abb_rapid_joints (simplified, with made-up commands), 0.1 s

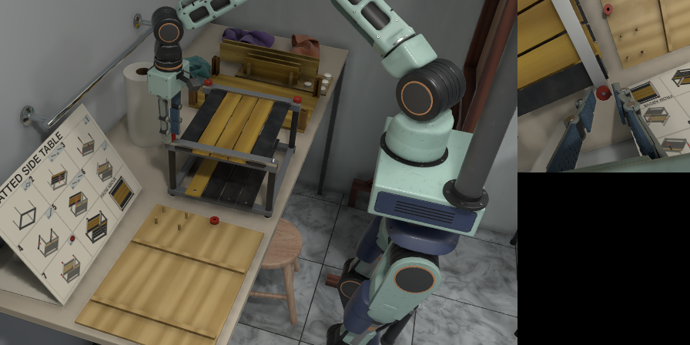R joints 29 57 49 82 -46 62 -143, 610 -2 211, 0 0 -100, 14 99 0, 31. Torso joints 444. Camera 135 1094 1049, 17 -76 -63, -96 -27 7
MoveAbsJ [29.5,57.1,48.8,82.2,-46.0,61.5,-143.4], v10, fine, tool0;
g_MoveTo 31.5;
Set_torso [444.0];

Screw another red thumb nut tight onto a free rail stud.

MoveAbsJ [29.9,57.4,49.6,82.3,-46.7,61.8,-148.1], v40, fine, tool0;
